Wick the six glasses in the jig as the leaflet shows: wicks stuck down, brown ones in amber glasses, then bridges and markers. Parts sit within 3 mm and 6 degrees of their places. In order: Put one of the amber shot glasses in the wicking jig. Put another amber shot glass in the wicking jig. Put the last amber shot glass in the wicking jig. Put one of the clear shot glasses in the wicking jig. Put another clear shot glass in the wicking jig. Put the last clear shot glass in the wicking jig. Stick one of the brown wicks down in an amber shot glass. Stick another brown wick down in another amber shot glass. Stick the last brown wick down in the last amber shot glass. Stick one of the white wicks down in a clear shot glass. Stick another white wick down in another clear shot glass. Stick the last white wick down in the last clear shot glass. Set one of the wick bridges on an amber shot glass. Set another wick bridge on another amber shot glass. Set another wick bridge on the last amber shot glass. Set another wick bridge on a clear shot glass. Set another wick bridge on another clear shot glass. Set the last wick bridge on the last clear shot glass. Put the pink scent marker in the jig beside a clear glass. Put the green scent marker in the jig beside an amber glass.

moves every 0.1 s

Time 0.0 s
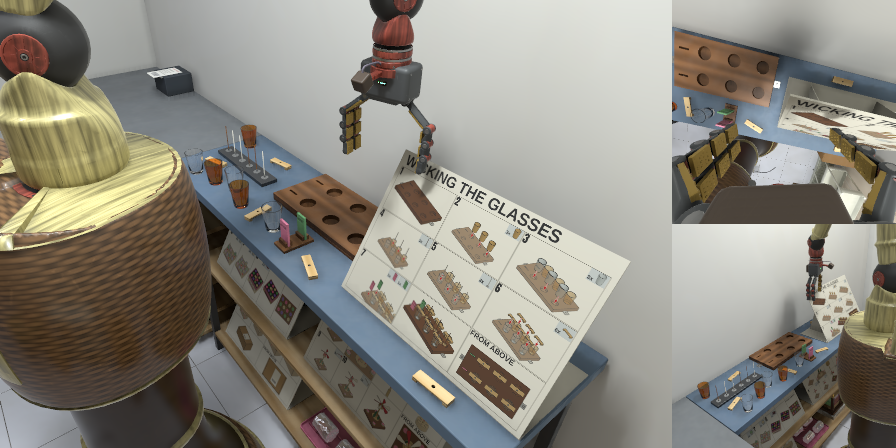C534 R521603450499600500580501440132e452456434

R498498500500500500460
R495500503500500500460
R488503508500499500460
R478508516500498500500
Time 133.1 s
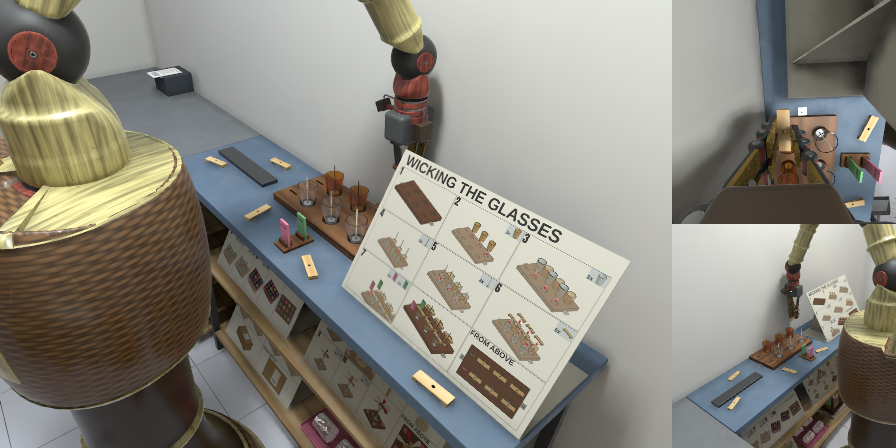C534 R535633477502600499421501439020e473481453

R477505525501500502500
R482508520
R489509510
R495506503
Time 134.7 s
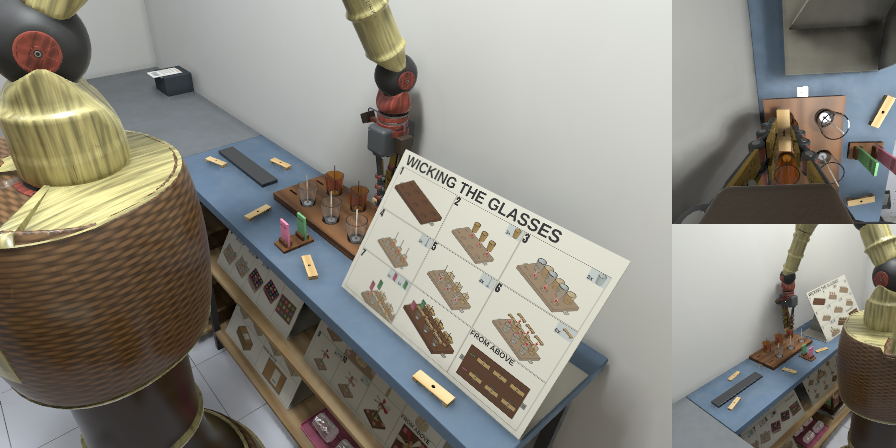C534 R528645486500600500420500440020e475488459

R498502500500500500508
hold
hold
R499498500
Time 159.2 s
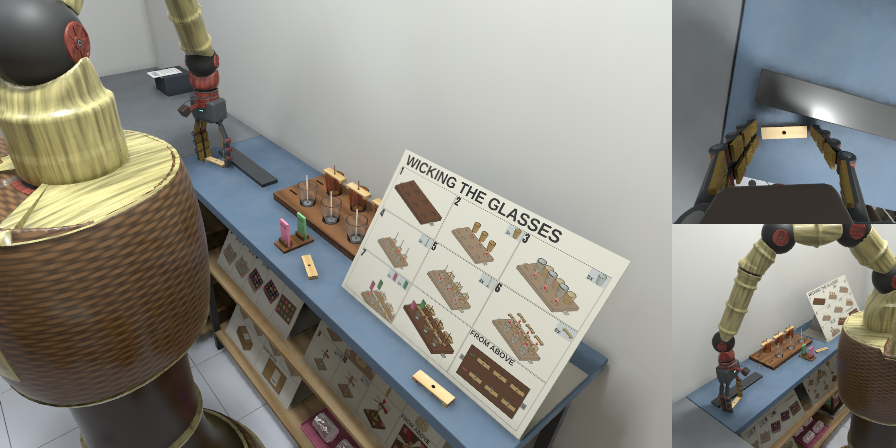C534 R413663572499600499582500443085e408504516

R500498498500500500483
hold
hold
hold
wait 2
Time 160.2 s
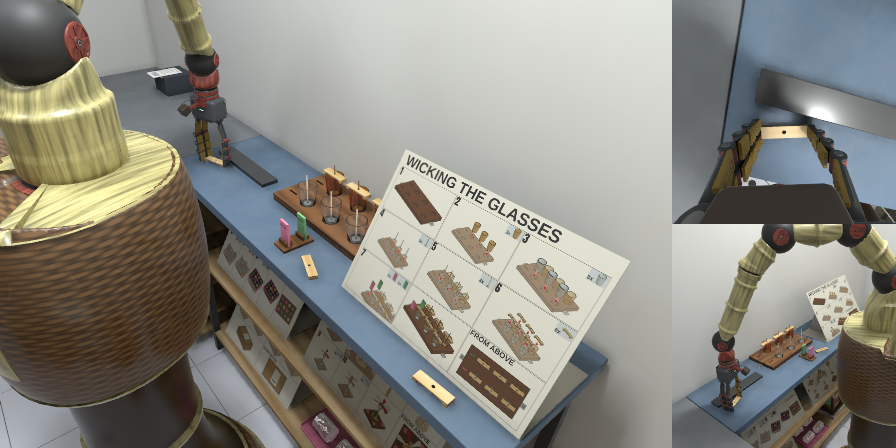C534 R413662572499600499582500443072e408503516

R508475492
R518467483
R527466474500502500500
R535470469500504500500
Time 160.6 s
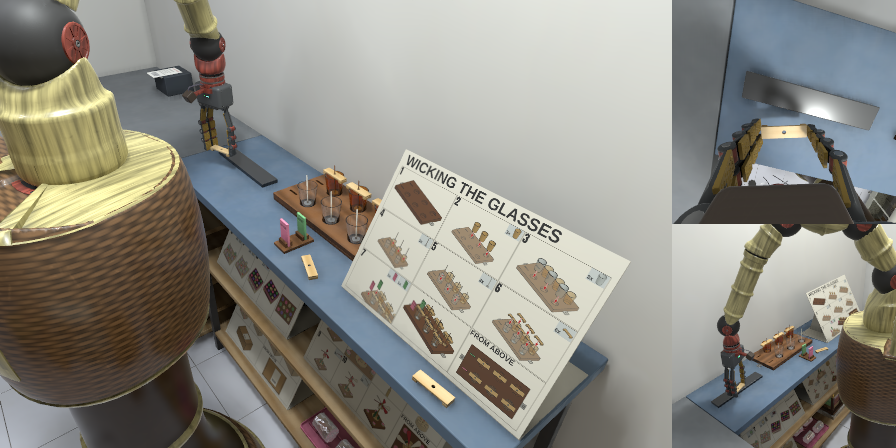C534 R421649564499600500581500442071e412492509

R538477465499506500500
R540482464499507500500
R540484464499507499500
R541486463500507499500
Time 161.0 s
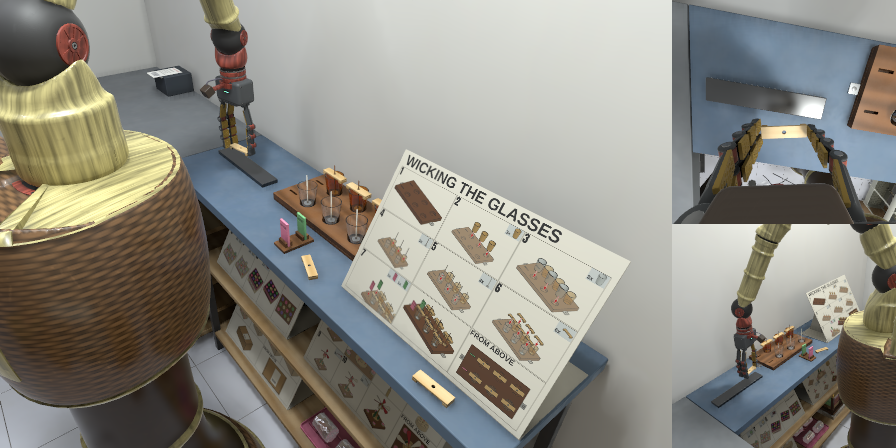C534 R438642550499600500576500434071e421483499

R541487462500506499500
R541488461499505499500
R542487462499505499500
R542487462499506499500
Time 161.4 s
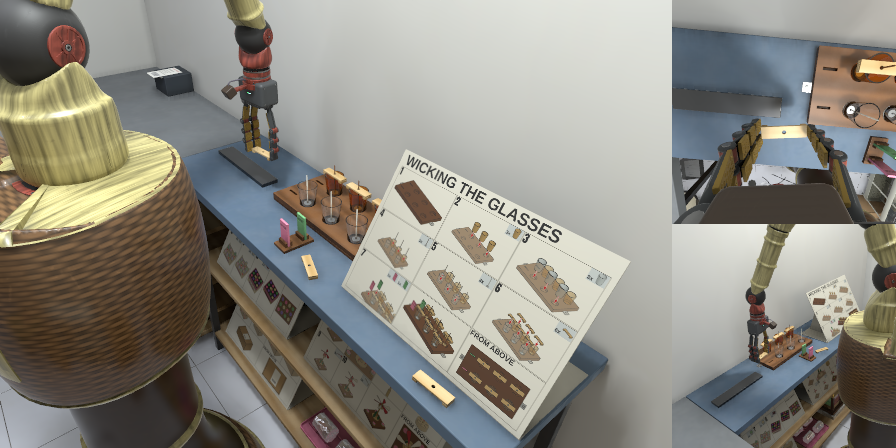C534 R456637534499600500570500429071e431477489

R542488463499507499500
R541490462499508500500
R541492462500507500500
R541496463500505499500
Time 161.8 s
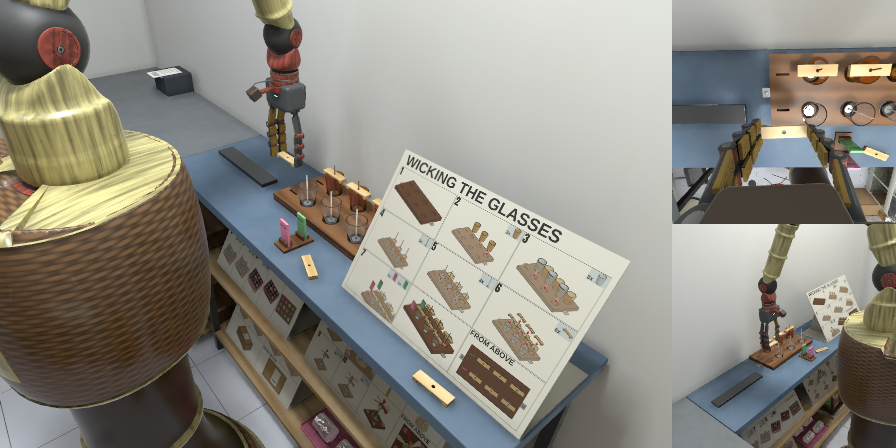C534 R471634521499600500563501423071e441473479

R535501468499503499500
R525508477
R515511487
R506510495
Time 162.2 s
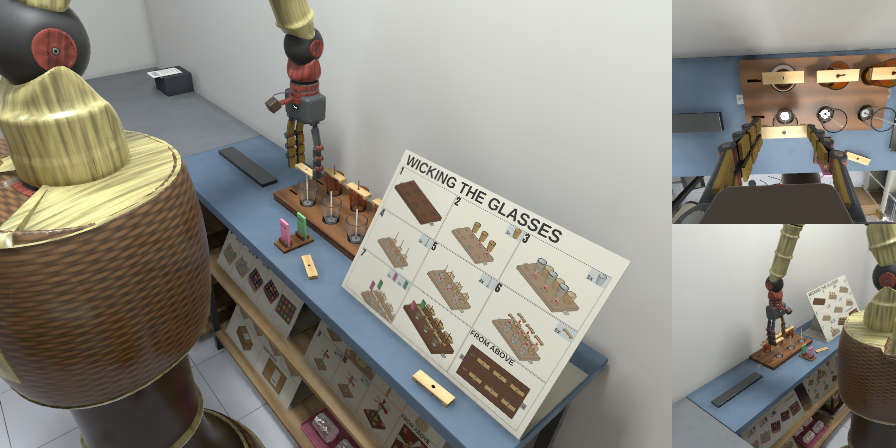C534 R482637511499600499561500421071e448475475

R501505498500500499500
R499501499
hold
hold
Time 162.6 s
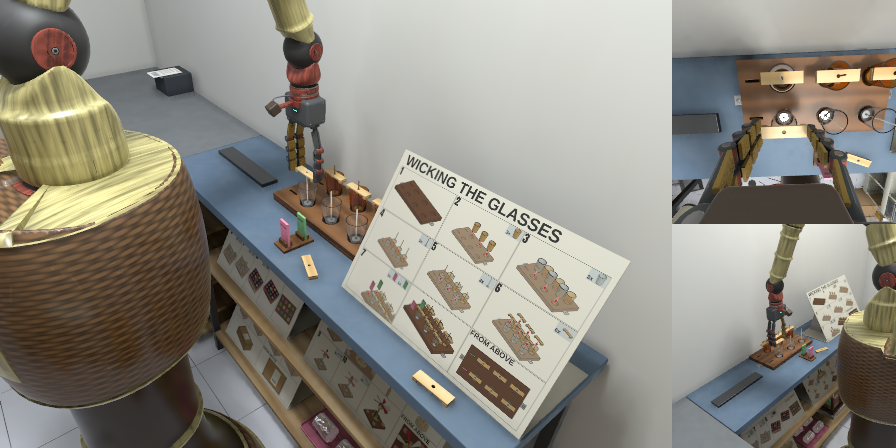C534 R482639510500600499561500421071e449476475

hold
R500501499
R499504499
R499506499
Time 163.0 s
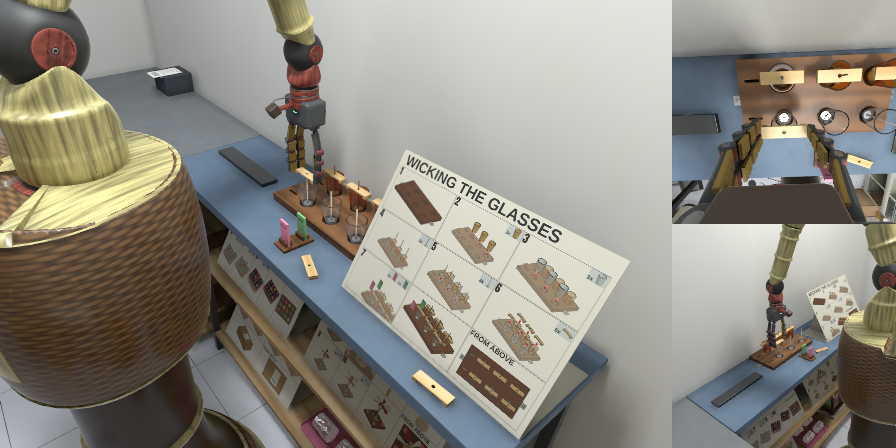C534 R482640510500600499561500421071e449477476

R499508499
R500511499
R500513499
R500511500
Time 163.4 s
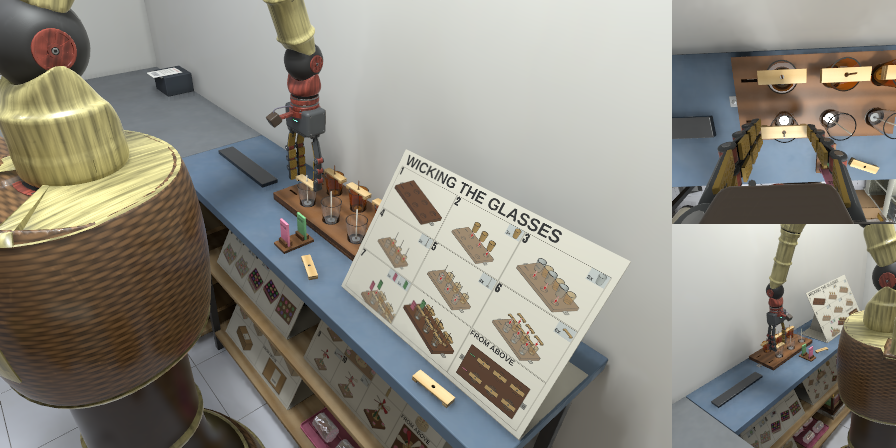C534 R482645511499600499561500421071e451480478

R500507499500500500510
hold
hold
hold
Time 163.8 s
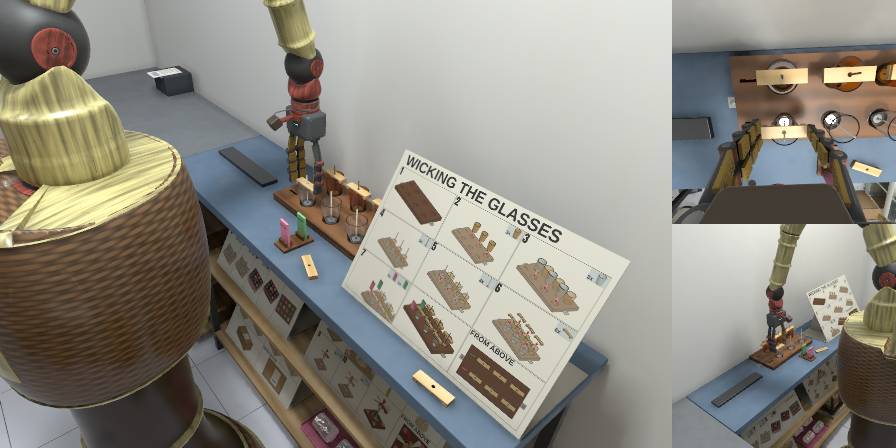C534 R482647511499600499561500421072e452482478

hold
hold
hold
hold
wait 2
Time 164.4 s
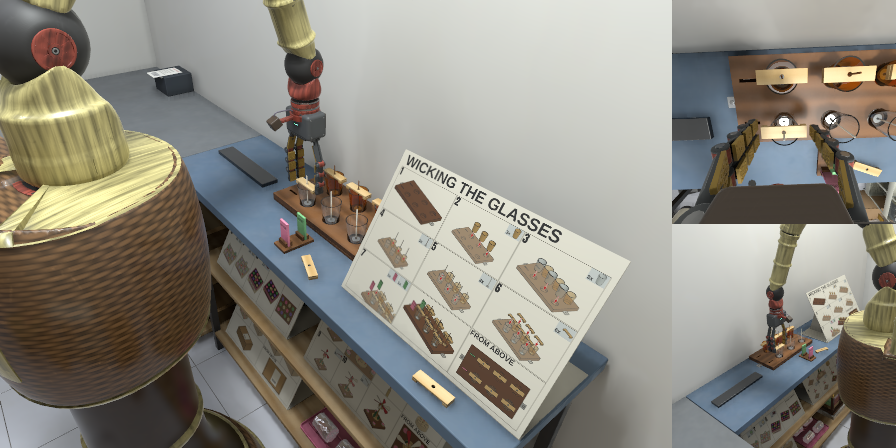C534 R482647510499600499561500421082e452482478

R499489499
R499479496
R501470484
R501468470500501500503
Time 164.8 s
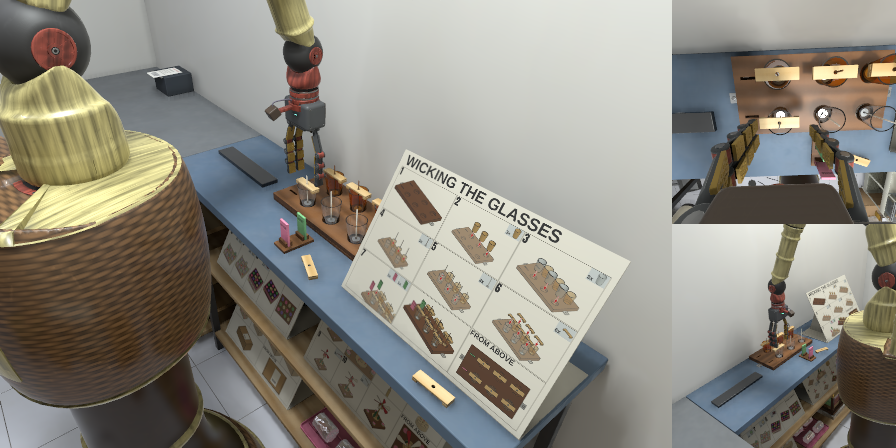C534 R482638506500600499561500421082e449476474

R502473457500506500500
R503482449500512500500
R504491444500514500500
R503497443500514500500
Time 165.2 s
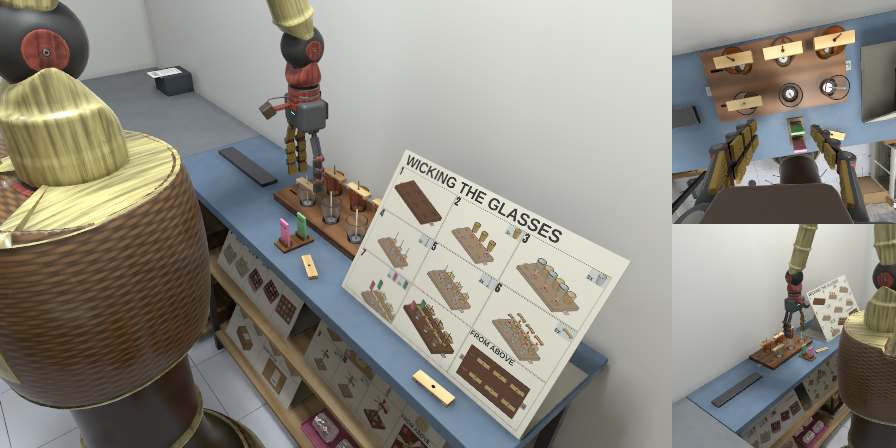C534 R484631485500600501548501412085e448467460

R502503442499514501500
R503508443499514500500
R503517446499513500500
R501526451499511500500
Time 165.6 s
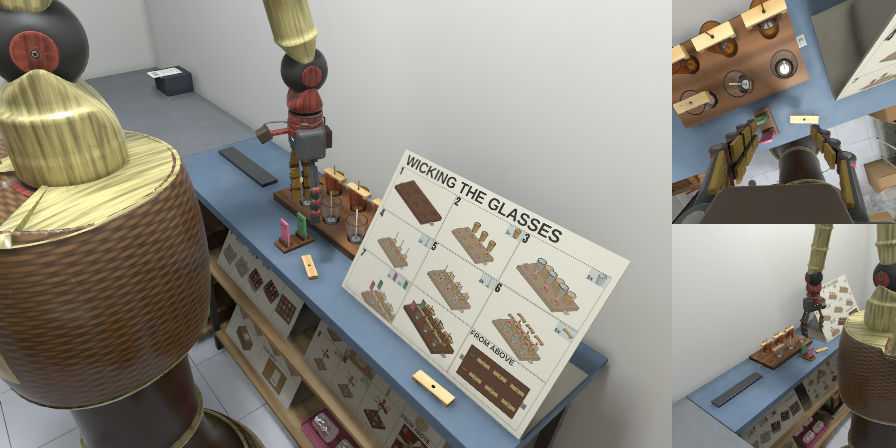C534 R485637463499600501530501405085e453467448

R501537461
R501544472
R500541484
R499532492499500499500
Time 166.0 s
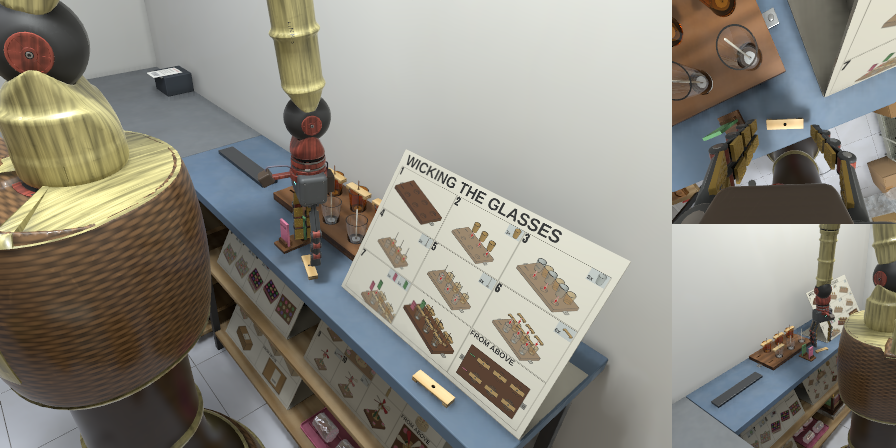C534 R486653453499600500527501404085e465480445

R498520497
R498511499
hold
R499500499
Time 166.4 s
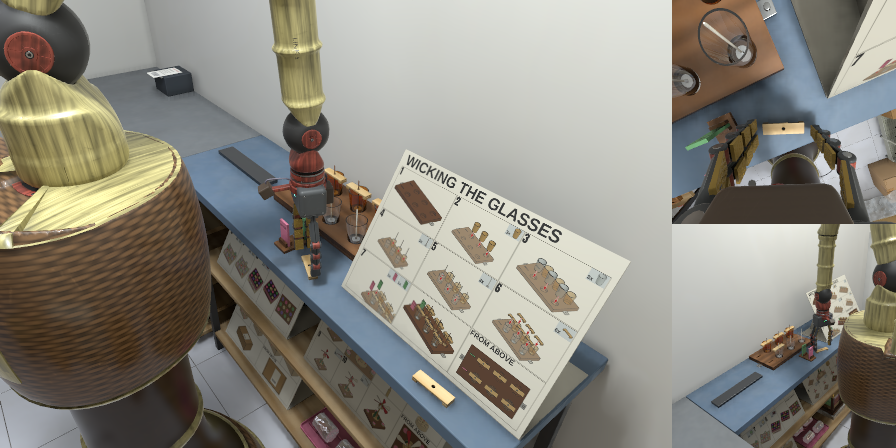C534 R486658452499600500527500404085e468486446

hold
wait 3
R498498500
hold
R498499500
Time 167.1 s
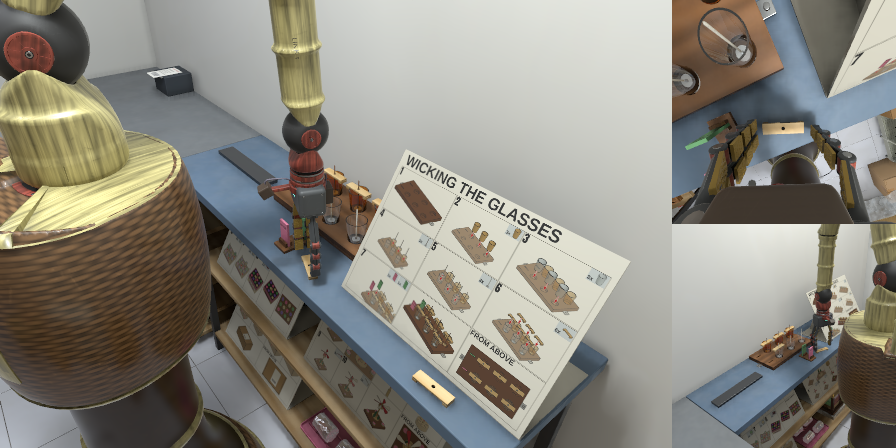C534 R485658452499600500527500404085e468485446

hold
hold
R499498500
R499501500
R499507500
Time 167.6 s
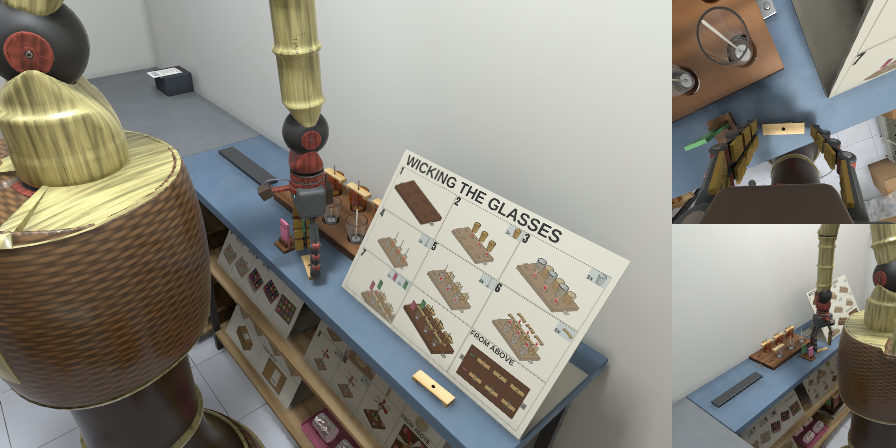C534 R485659452499600500527500404085e469486446

R498510500
R498508500
R499504500
R499501500
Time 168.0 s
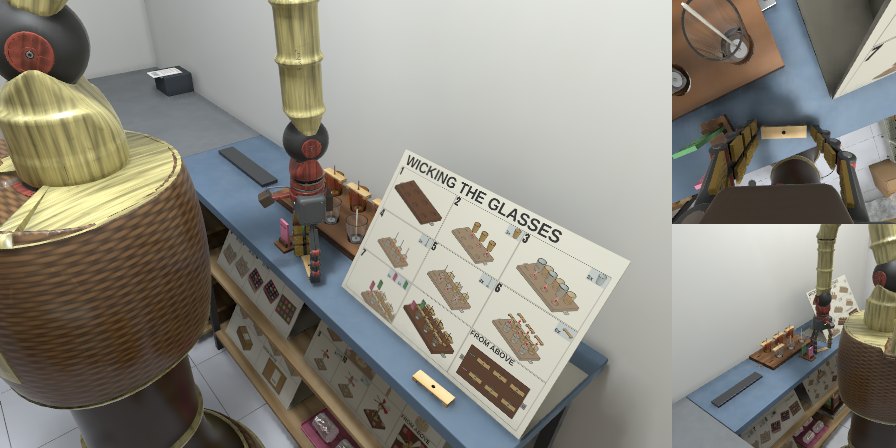C534 R485662452499600500527500404085e471490447

hold
hold
R499498500500501500483
hold
R499498500500500500500
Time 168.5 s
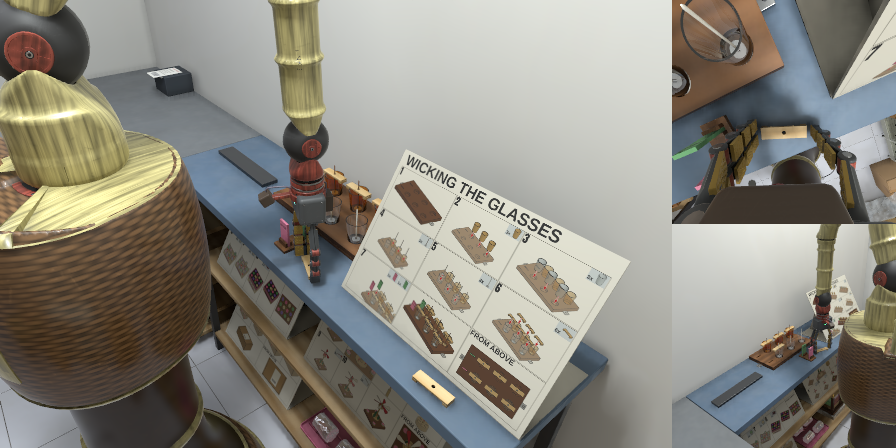C534 R485663452499600500526500403085e471490447

hold
hold
hold
hold
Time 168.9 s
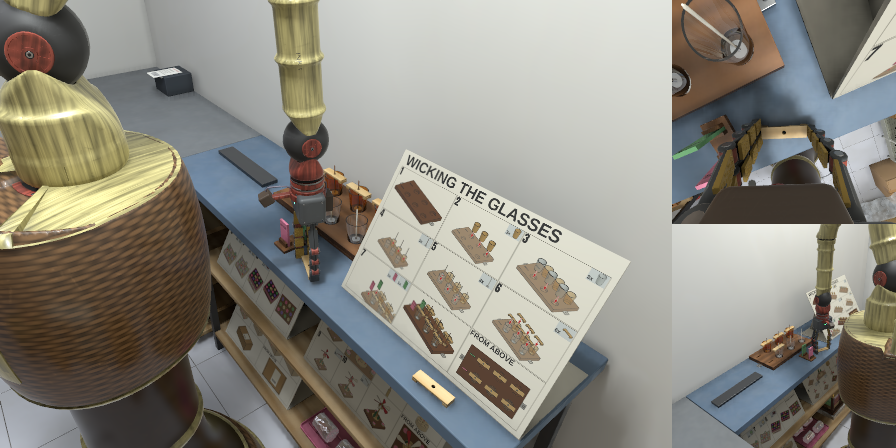C534 R485662452499600500526500404072e471490447

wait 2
R499499499500500500494
R499495500
R499487500
R500475503
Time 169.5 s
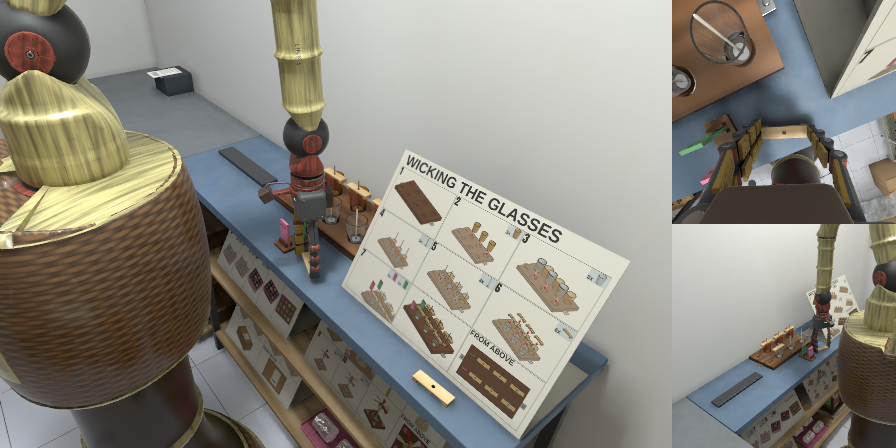C534 R485660452499600500526500404071e470488447

R501465508
R503460516500498500500
R505462524500495500500
R508468533500491501500
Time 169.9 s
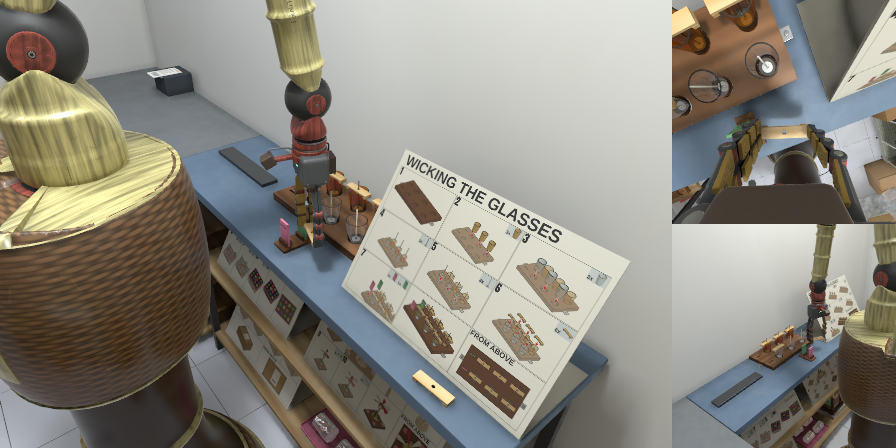C534 R487644460500600500531500405071e461475448

R511475539500486501500
R512481543500484501500
R513485546501484500500
R512488543501485500500
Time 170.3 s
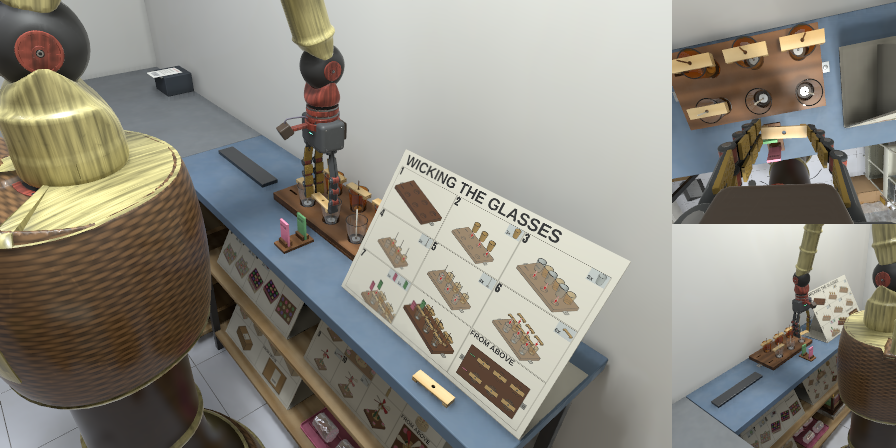C534 R492637476499600499549499413071e456472456

R510491538501487500500
R508496530501490500500
R506503523
R503506514
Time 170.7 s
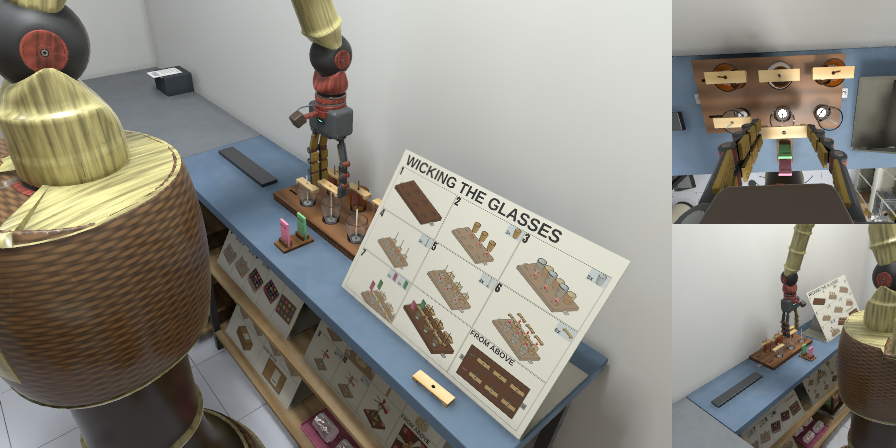C534 R496636490499600499561500421071e457474463

R501506506
R500504500
hold
hold
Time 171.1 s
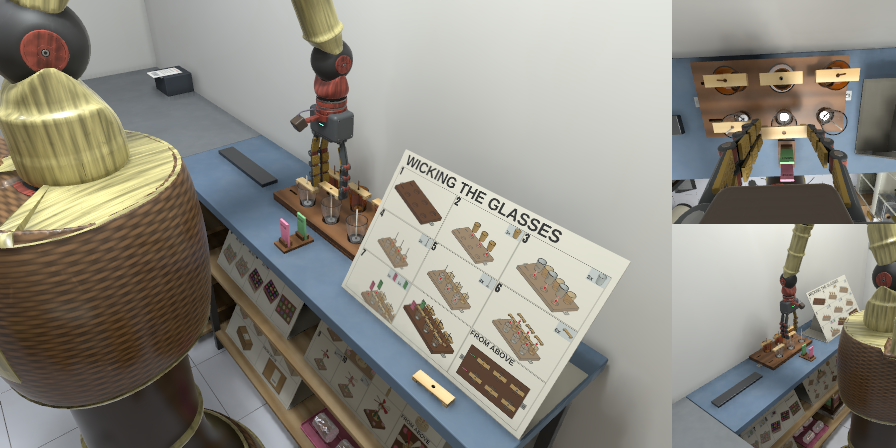C534 R497639491499600500561500421071e458476464

R499498500
hold
R499500500
R499502500
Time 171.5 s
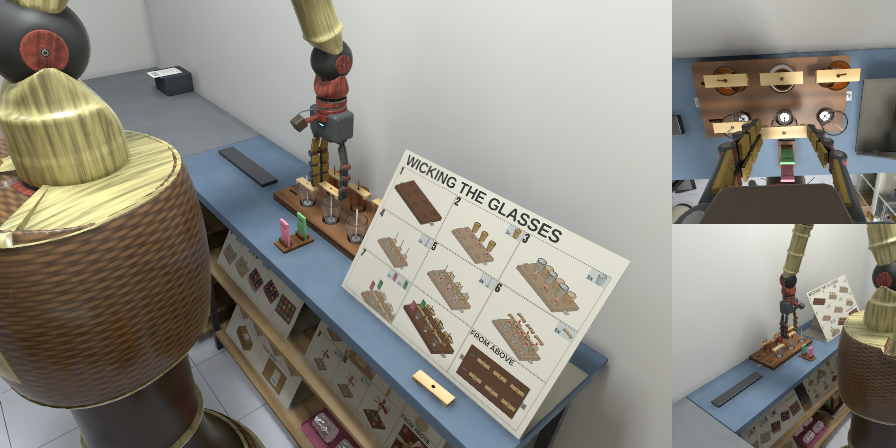C534 R497639492499600499561500421071e458476464

R499504499
R500506499
R499510499
R499513500
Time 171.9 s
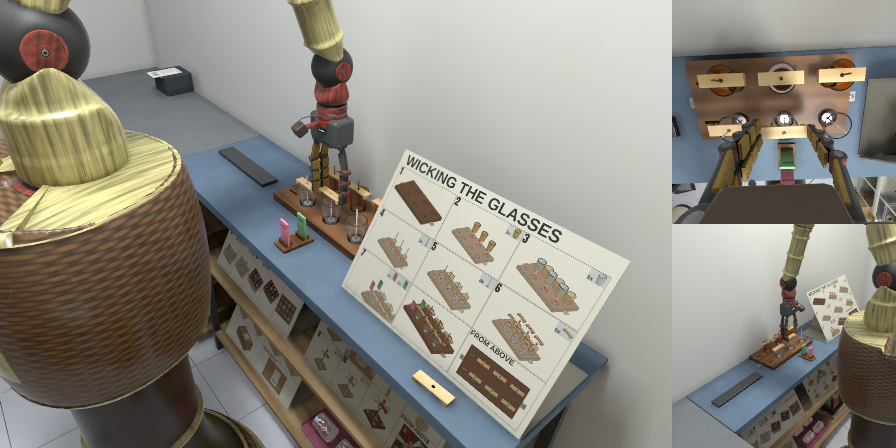C534 R497643492499600499561500421071e459478465

R499513500
R500508500
R499504499500500500510
hold
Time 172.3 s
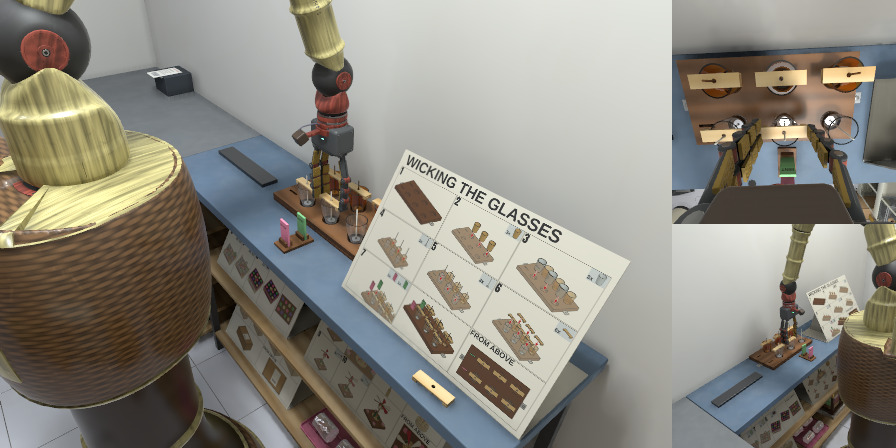C534 R497647492499600499561500421071e461482467

hold
hold
hold
hold
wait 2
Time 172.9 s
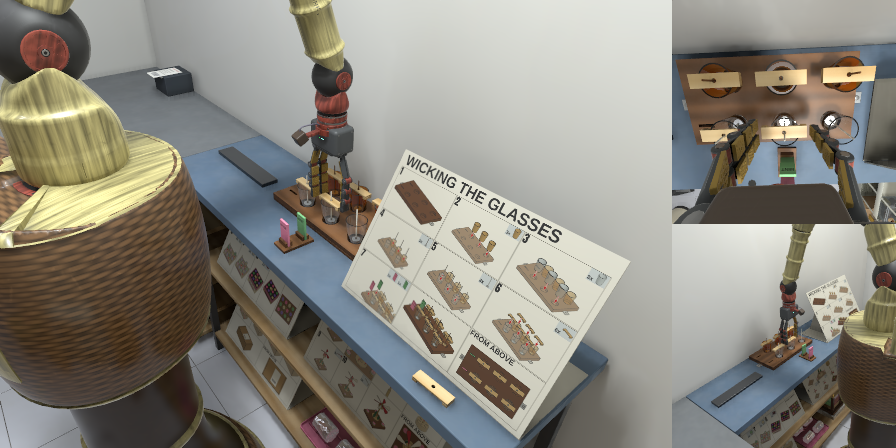C534 R497647492499600499561500421082e461482467

R499489499
R499478498
R500463496
R501453492
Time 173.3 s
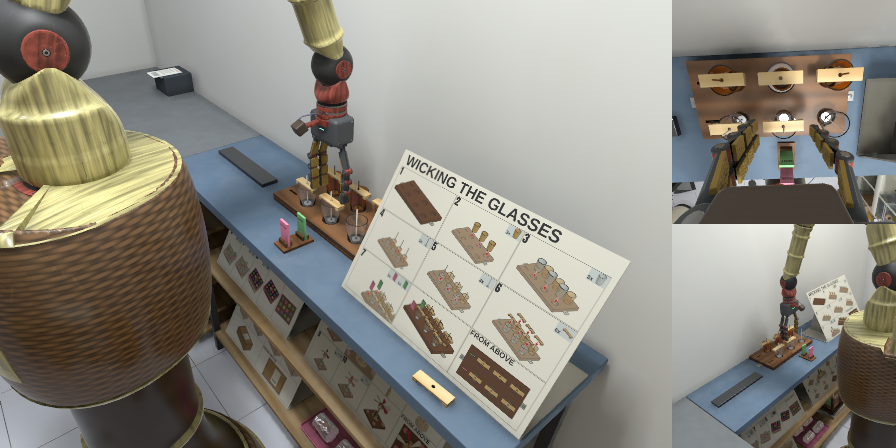C534 R497639491499600499561500421082e458476464

R505448484
R508451474500500500503
R513460464
R516470455
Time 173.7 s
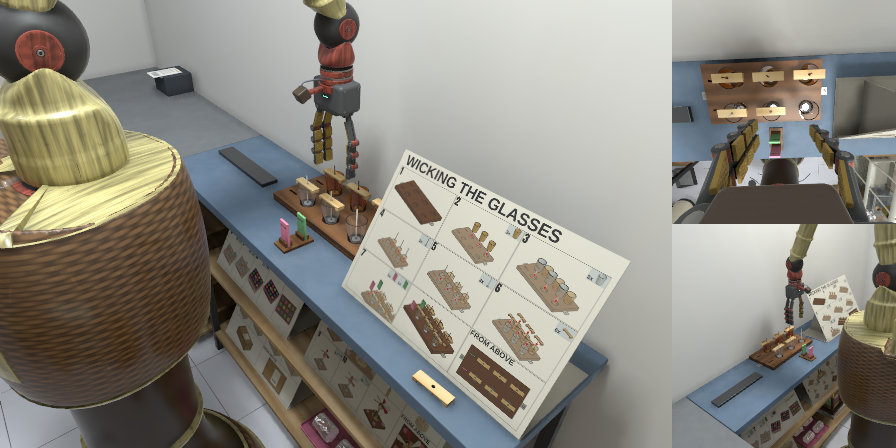C534 R500619482500600500561500421082e450462452

R518482449499499501500
R519490446
R519497445499499500500
R518502445
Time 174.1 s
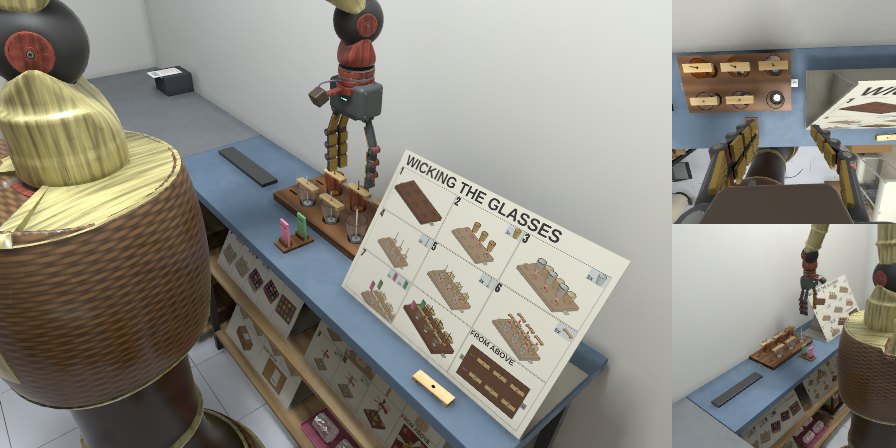C534 R508614460499600501562501422085e451459440

R518504445
R518505445
R518504445498499499500
R518504445
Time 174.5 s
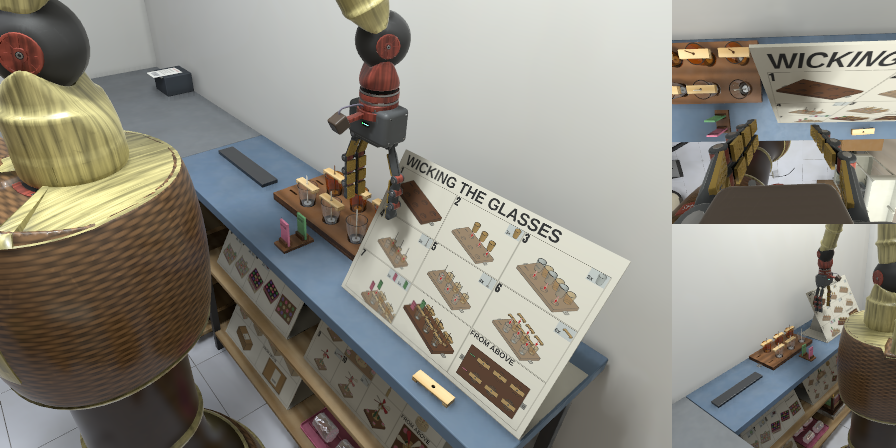C534 R516617437499600501563501422085e457462429

R518504445499499499500
R518505444499499500500
R517505444
R517505445
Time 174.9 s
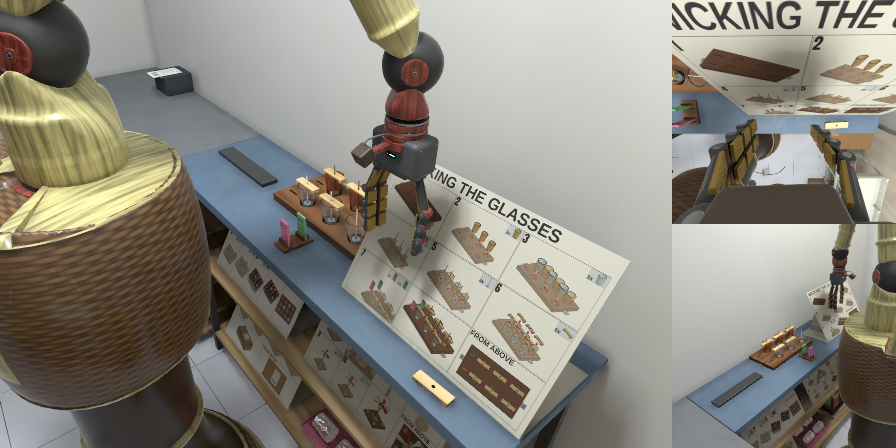C534 R524619418498600501564502423085e463465418

R518508446499499499500
R517512447
R516520449498499499500
R515527452498499499500
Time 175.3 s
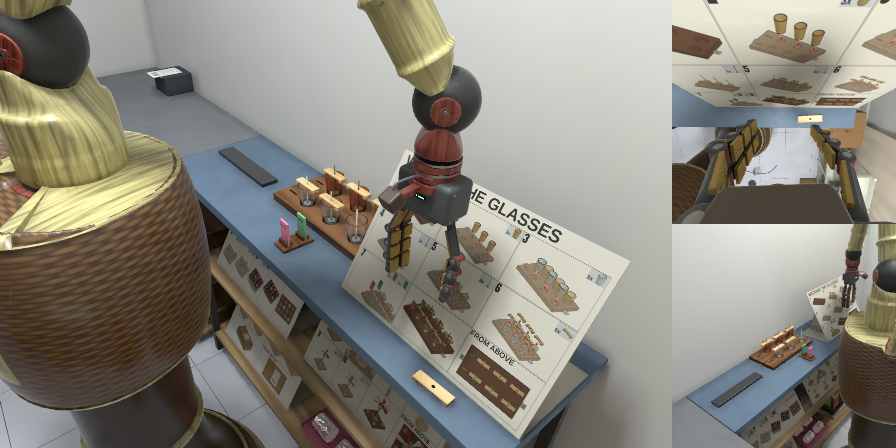C534 R531623396499600501565502424085e470472406

R512536459
R510542466
R506548476
R504549483
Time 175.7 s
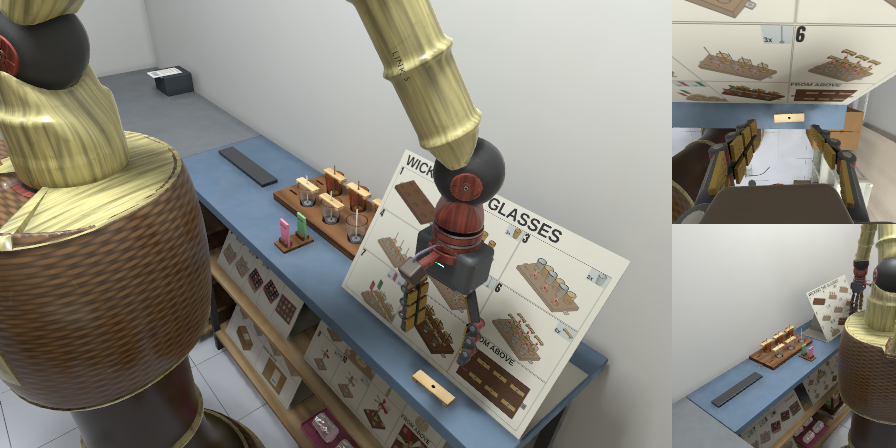C534 R537642379499600500565501424085e479487397

R501543491
R500532495
R499520498
R499511499
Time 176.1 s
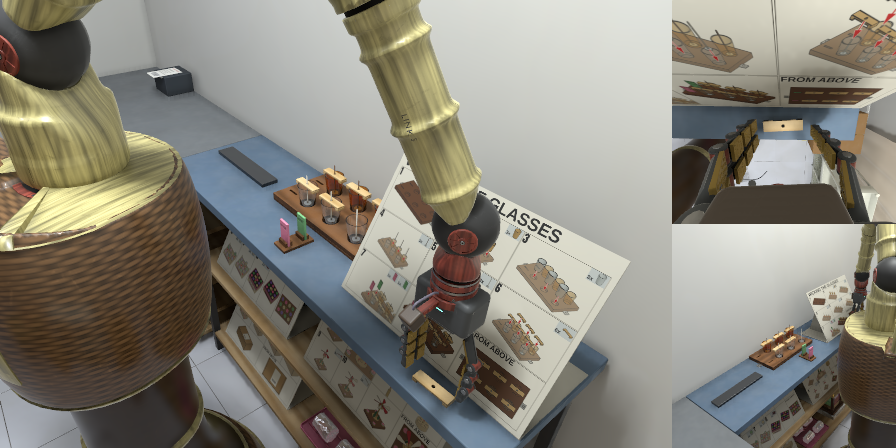C534 R538657376499600500565500424085e485498394

hold
R499500500500500500500
hold
hold
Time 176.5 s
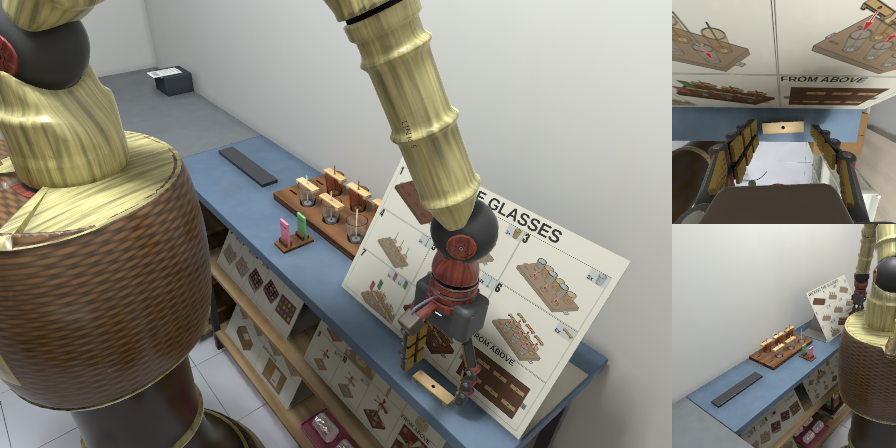C534 R538658376499600500565500424085e485499394

R498504500
R498510500
R498511500
R499506500
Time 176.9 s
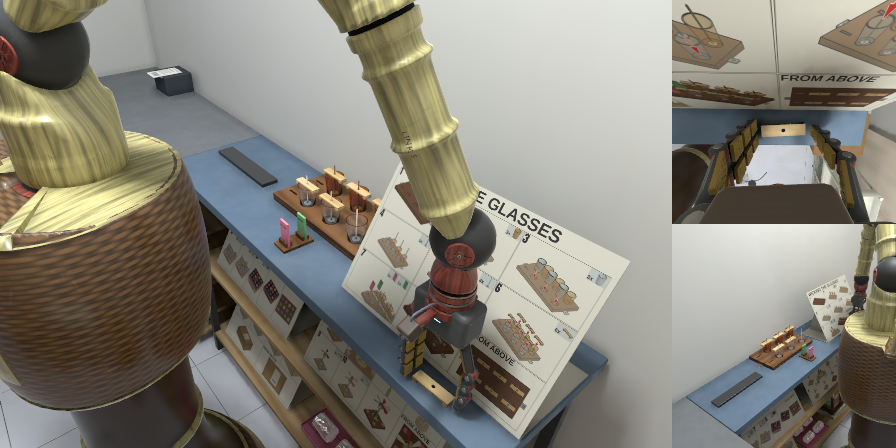C534 R538661376499600500565500424085e486502393

hold
hold
R499498500
R499499500500499500483
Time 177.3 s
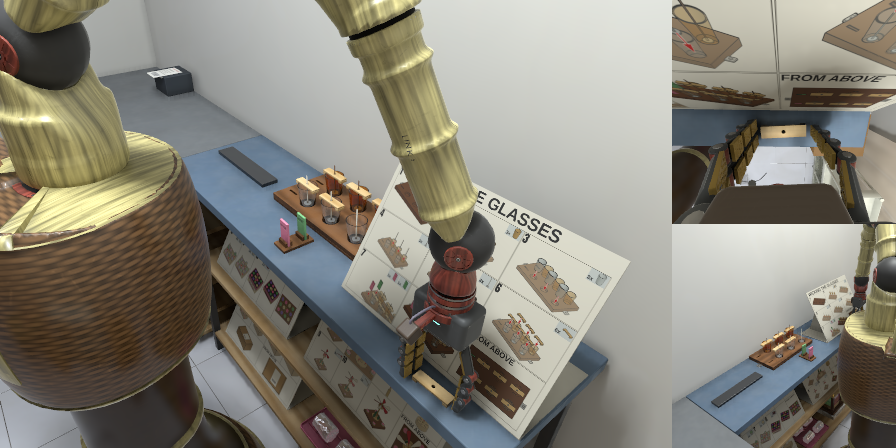C534 R538662376499600500565500424085e487503393

hold
hold
hold
hold
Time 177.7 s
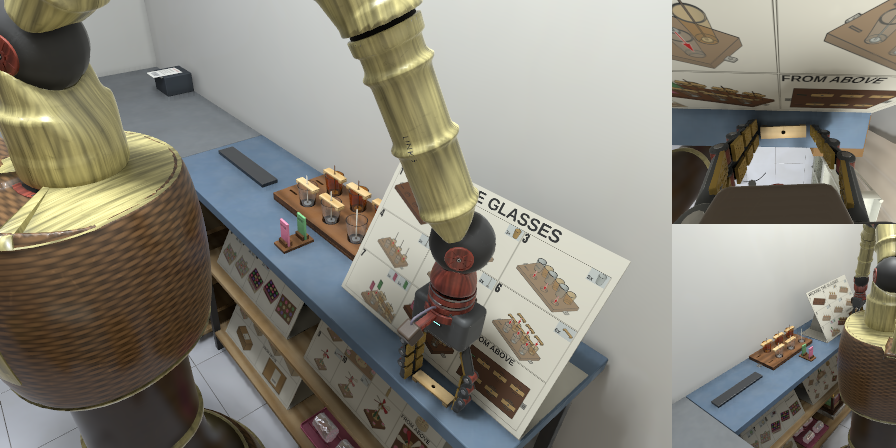C534 R538663376499600499566500425081e487503393

hold
hold
hold
R498497500
R496492504500500499494
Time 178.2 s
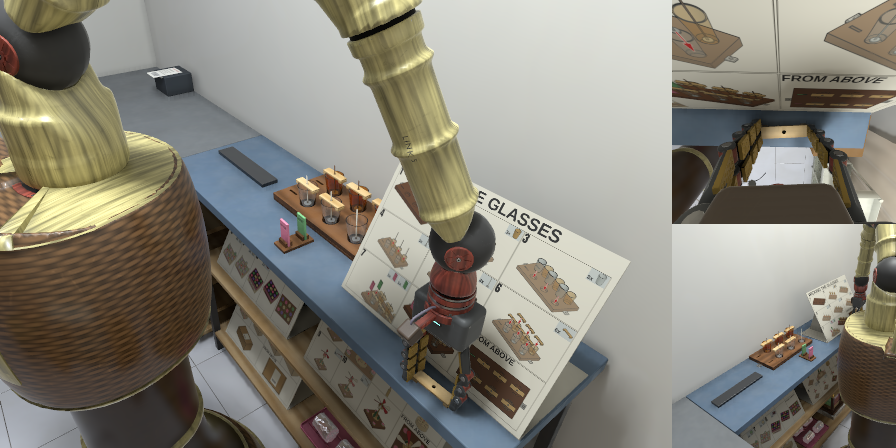C534 R538663377499600499566500425072e487503393

R493487509
R486484520
R480483531
R475482539500501501500
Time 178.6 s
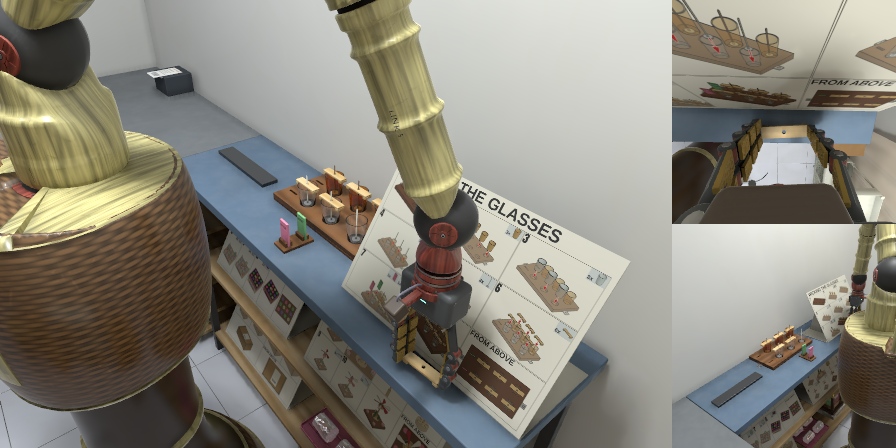C534 R534658382500600499566499425072e483496398

R473482543
R471483544501501501500
R471484544501501500500
R471484544501502500500
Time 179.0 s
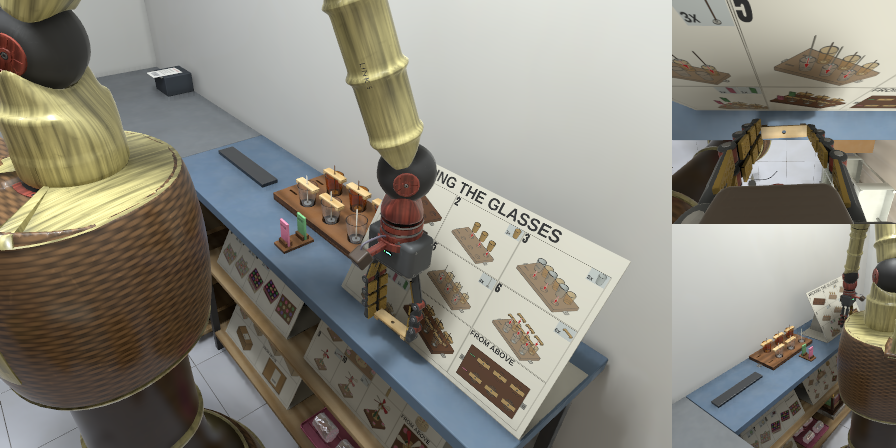C534 R521650403500600499565499424071e478485410

R472484545
R473484545
R474485546501501501500
R474485546
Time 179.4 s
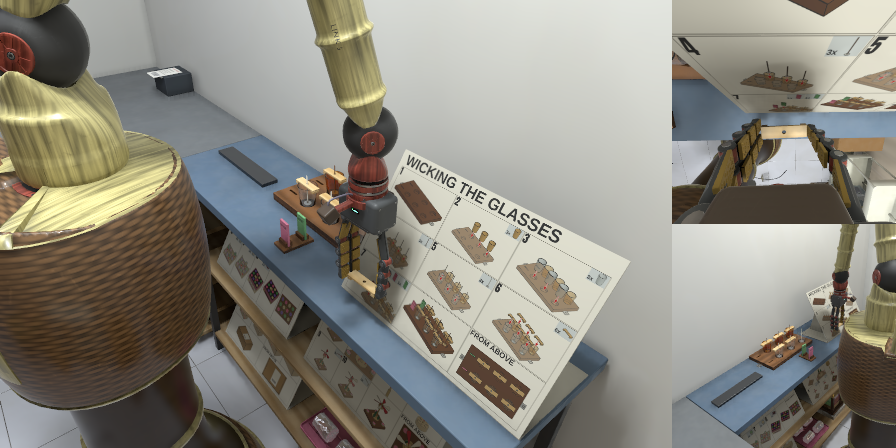C534 R510644422500600499563499423071e471477422

R475485547
R477484548501501500500
R479484549
R482485550502501501500
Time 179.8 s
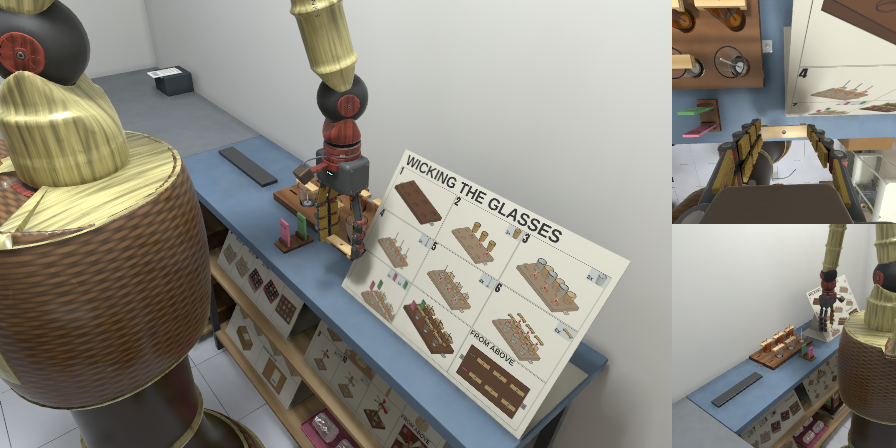C534 R501638442500600498562498422071e463471435

R488486550
R500488545
R511492539
R523497535501501500500
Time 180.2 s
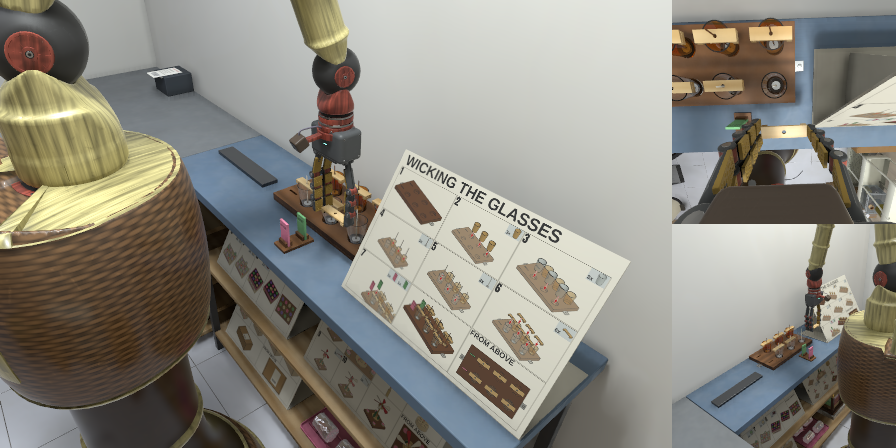C534 R499634459499600499562500421071e459469445

R529501533
R525506526
R517509518
R507509508
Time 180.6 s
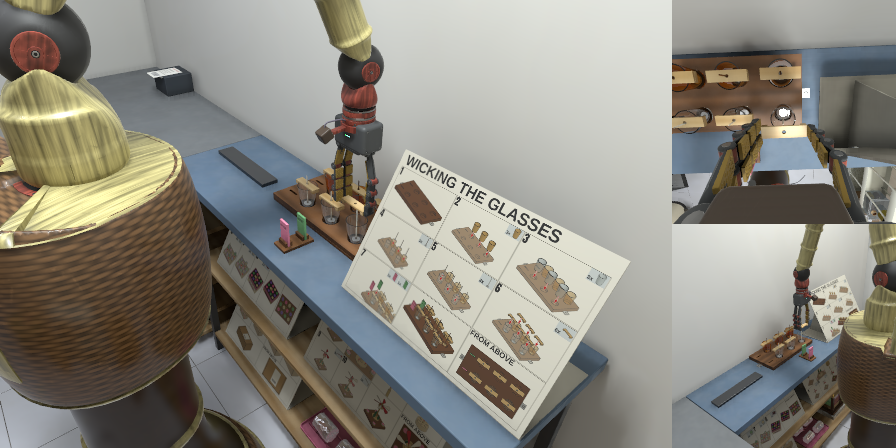C534 R510637472499600499561500421071e465475452

R501505502
R498502500
hold
hold
